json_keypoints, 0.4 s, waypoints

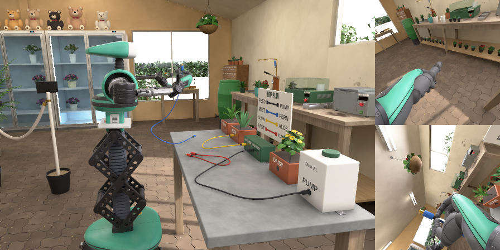R 394 -126 1310, -12 89 44, 99 12 1, 0, tips 17 36 108, 19 51 108, 7 45 62, -11 44 56, -22 42 50. L 437 455 1098, 31 -21 -93, -57 -82 0, 0, tips 65 -96 80, 22 -56 84, 5 -57 88, -12 -53 84, -29 -50 73. Base. Camera 91 -1709 1324, 20 96 -21, 98 -21 -2
{"right": {"points": [408.5, -233.2, 1256.9, 384.5, -127.6, 1309.4, 404.3, -125.1, 1309.6], "thumb": [16.6, 36.3, 107.7], "index": [19.3, 51.2, 108.2], "middle": [6.8, 45.3, 62.2], "ring": [-10.6, 43.5, 55.6], "little": [-22.0, 42.1, 50.3]}, "left": {"points": [400.1, 481.2, 1209.0, 431.4, 447.2, 1097.8, 442.7, 463.7, 1097.8], "thumb": [64.5, -96.1, 79.8], "index": [22.4, -56.2, 84.0], "middle": [5.0, -57.1, 88.5], "ring": [-12.0, -53.2, 83.6], "little": [-29.3, -49.7, 72.5]}, "base": [0.0, 0.0, 0.000]}

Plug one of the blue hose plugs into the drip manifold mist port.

{"right": {"points": [425.7, -287.9, 1210.9, 402.1, -181.0, 1261.0, 422.5, -178.6, 1261.3], "thumb": [20.5, 60.4, 90.1], "index": [24.1, 30.3, 90.8], "middle": [6.8, 43.9, 63.5], "ring": [-10.1, 43.2, 55.7], "little": [-21.4, 41.6, 50.7]}, "left": {"points": [400.5, 481.1, 1208.8, 431.8, 447.2, 1097.6, 443.1, 463.7, 1097.5], "thumb": [64.6, -96.1, 79.8], "index": [22.3, -56.7, 84.1], "middle": [5.0, -56.7, 88.1], "ring": [-11.9, -53.2, 83.6], "little": [-29.5, -48.9, 72.3]}, "base": [0.2, -0.2, 0.001]}
